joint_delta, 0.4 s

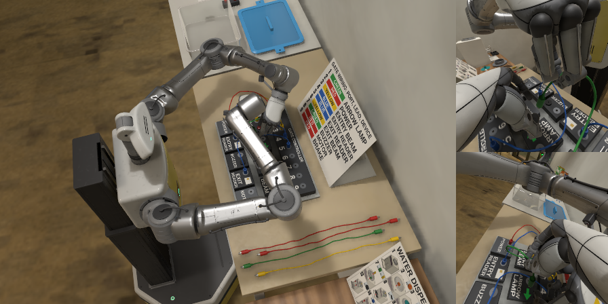R joints 91 31 -57 120 89 -66 36, 440 160 1042, -15 3 -99, 22 98 0, 0, tips 17 42 134, 24 55 133, 6 54 130, -11 43 71. L joints 74 57 -53 101 141 -89 -35, 491 136 976, -48 4 -88, 30 95 -12, 18, tips 16 -27 122, 18 -75 124, 6 -47 80, -11 -44 72. Torso joints 603. Base. Camera 319 -890 2399, 2 56 -83, 97 -22 -13

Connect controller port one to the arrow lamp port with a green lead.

Rt501507498i499496498m500498499r500500499 L491518506542505518513499t500500499i500500500m500500500r500500500 B500500500
